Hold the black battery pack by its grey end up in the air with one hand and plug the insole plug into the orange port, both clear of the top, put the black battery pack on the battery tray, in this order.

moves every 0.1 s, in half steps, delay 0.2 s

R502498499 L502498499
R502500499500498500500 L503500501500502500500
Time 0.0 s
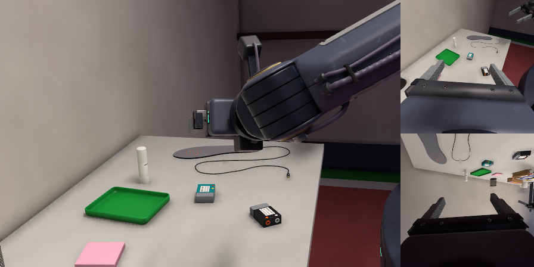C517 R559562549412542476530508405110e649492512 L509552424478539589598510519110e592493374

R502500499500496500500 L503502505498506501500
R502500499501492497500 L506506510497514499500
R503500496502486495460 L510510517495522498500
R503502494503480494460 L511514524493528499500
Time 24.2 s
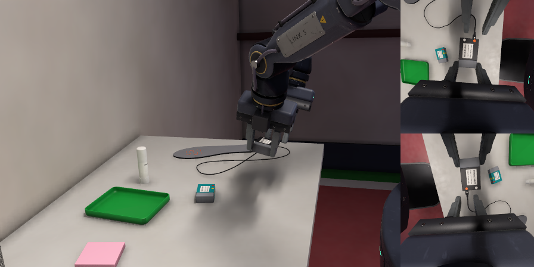C517 R539584499470593478409479536030e625498533 L529584481494592538591521464041e568494398

R538456552 L491500500500496500500
R543460556 L479500500501490497500
R545466560 L466500501503484496500
R544468558 L447502500502476495500
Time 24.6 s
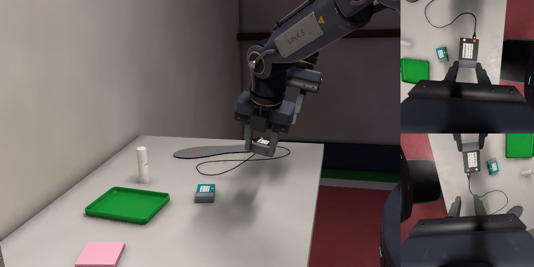C517 R546575510469593478409478536030e637495527 L527584481493593537592520466041e567494399

R543472552 L432504501502470495500
R536476544 L423504502502468495500
R528482534 L419504499503466494500
R520488523 L418504500503464494500
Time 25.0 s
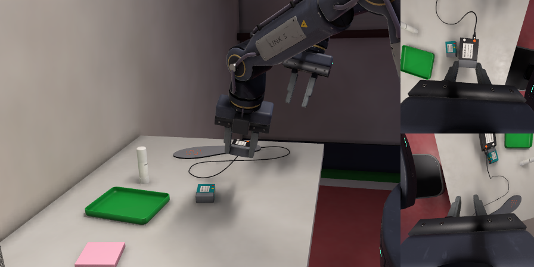C517 R555569522469593478409478536030e646493518 L514585482490592537597516484041e564496403

R511494512 L418504500504464495500
R505496504 L419504502506464494500
L417504503506464494500
L419504502506464494500
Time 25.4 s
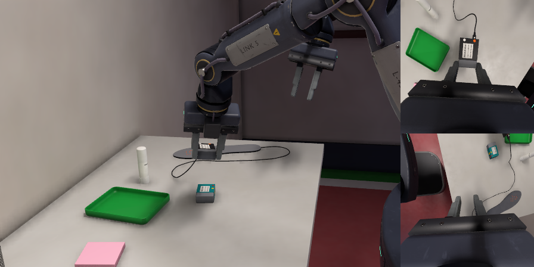C517 R559567527469593478409479536030e648493515 L496586482486592536599511511041e557499410

L418504500506464494500
L418508500505464497500
L420516501505464497500
L428526502505468497500
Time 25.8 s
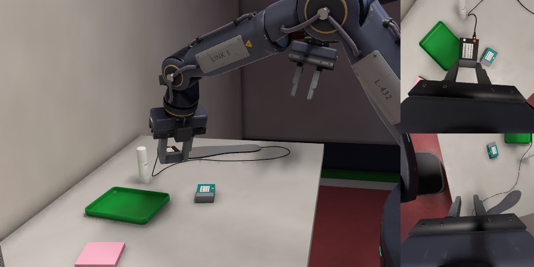C517 R559567527469593478409479536030e648493515 L478587483481592535592505538041e549505417

L436536501506472499500
L452544500506478499500
L465550499504484500500
L478548498503490501500
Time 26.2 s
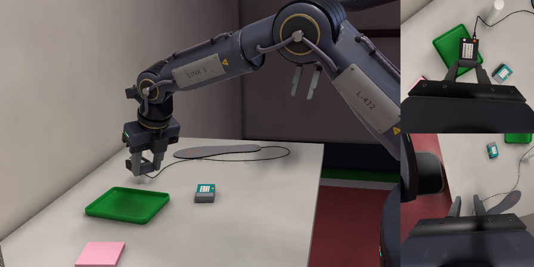C517 R559567527470593478409479536030e648493514 L463594484475591533582501558041e542514425

L491538500
L497526499
L502516499
L502508499
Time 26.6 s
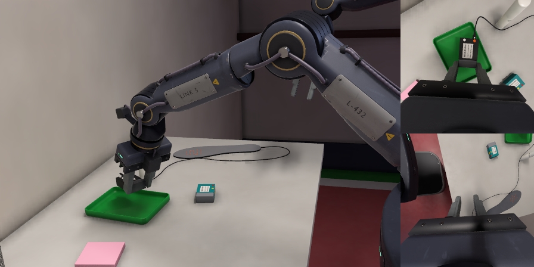C517 R559567527470593478409479536030e648493514 L459604484473591533578500563041e537520428

hold
hold
hold
L501502497
L501510497
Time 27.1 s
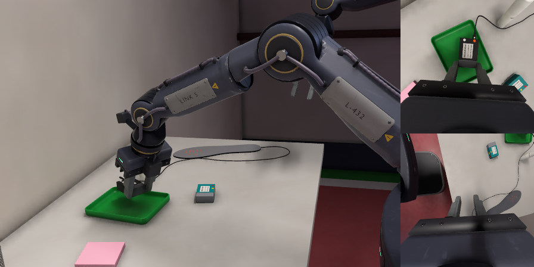C517 R559567527470593478409479536030e648493514 L459606484473591533578500563041e536521428

L502518499
L502524499
L502524499e487514498
L500520500
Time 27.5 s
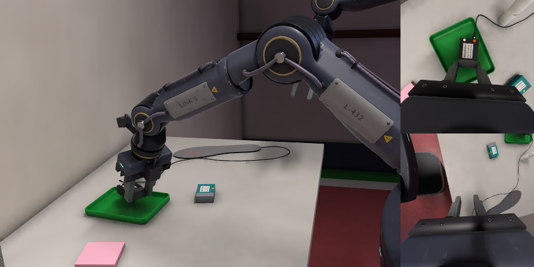C517 R559567527470593478409479536030e648493514 L458609484473591533578500563041e536522428

L499516498500498500500
L499510498
L501506497500500500500
L502504499
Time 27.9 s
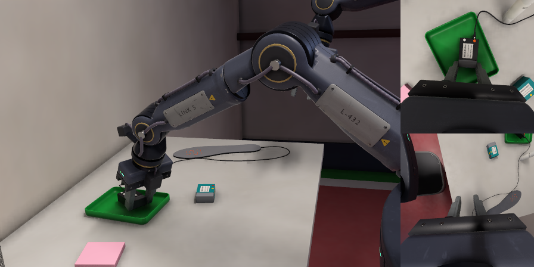C517 R559567527470593478409479536030e648493514 L458614484473591532577500563041e534525428

L502502499
hold
hold
L502498499500500500517
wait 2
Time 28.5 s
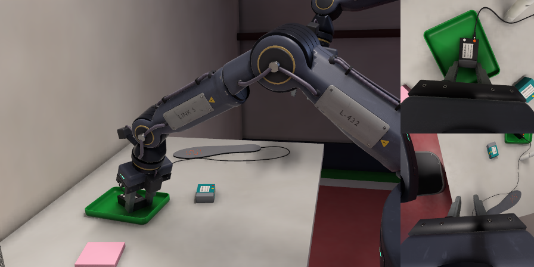C517 R559567527470593478409479536030e648493514 L458615484473591532578500563041e533525428

hold
hold
hold
L501494497
L503484496
